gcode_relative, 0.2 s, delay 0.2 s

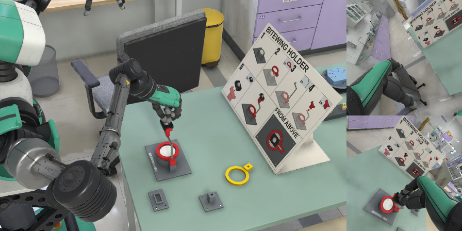R 465 -205 173, 2 -1 -100, 100 -7 2, 0, tips 15 41 125, 24 50 126, 6 49 124, -10 40 66, -21 39 59. L 421 188 335, 0 0 -100, -100 0 0, 96, tips 15 12 123, 21 -106 124, 4 -106 125, -13 -107 122, -28 -104 102. Base. Camera 125 -1000 955, 31 68 -67, 91 -41 0

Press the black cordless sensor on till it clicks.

T1 G91 G1 X0.3 Y0.2 Z-2.9 A0.2 B0.0 C0.1 S0.0
T1 M100 (thumb) -0.6 -7.0 2.8
T1 M100 (index) 1.1 1.4 1.5
T1 M100 (middle) -0.4 3.2 1.6
T1 M100 (ring) 0.0 0.0 -1.8
T1 M100 (little) 0.4 0.0 -1.0
